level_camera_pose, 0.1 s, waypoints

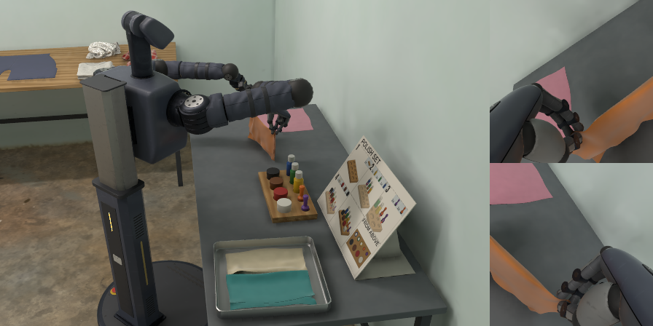R 117 929 1853, -7 100 -4, 82 8 56, 0, tips 17 33 124, 24 46 124, 6 43 124, -10 43 56, -22 42 51. L 31 930 2029, -1 100 -1, -95 -2 -31, 0, tips 16 -41 122, 23 -53 124, 6 -53 124, -10 -43 56, -22 -42 51. Base. Camera 1070, -1 50 86, 100 1 0
R529732713493600496582508556000t500500500i500500500m500500500r500500500l500500500 L508732757499600499405498469000t500500500i500500500m500500500r500500500l500500500 B500500500

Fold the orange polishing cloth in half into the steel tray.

R527727714496600498582504557000t500517494i496493496m499494496 L505727758496600499404496471000t502486494i498506497m499507496r501501501 B500500501
